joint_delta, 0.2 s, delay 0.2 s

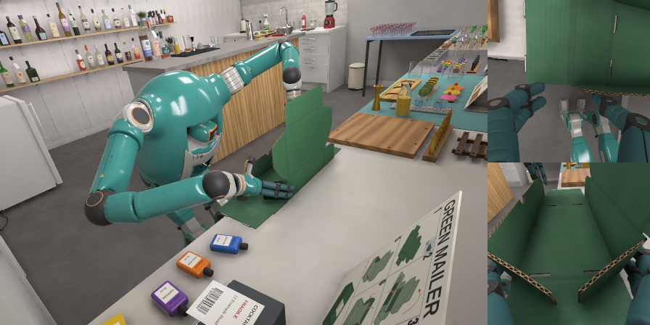R joints 65 63 -32 106 116 -54 35, 503 -70 832, 2 88 -47, 100 -1 1, 126, tips 0 -91 135, 12 85 139, -12 82 142. L joints 142 106 -112 138 -85 60 -30, 410 256 850, 21 -21 -96, 0 -98 21, 64, tips 0 41 146, 12 -40 146, -12 -40 147. Torso joints 343. Base. Camera 980 -674 1326, -61 64 -47, 76 64 -11

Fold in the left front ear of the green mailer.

R499498498496502497497500t500508505i500498500m500480507 L507311474337607470469501t500501500i500500500m500500500 T501 B500500500
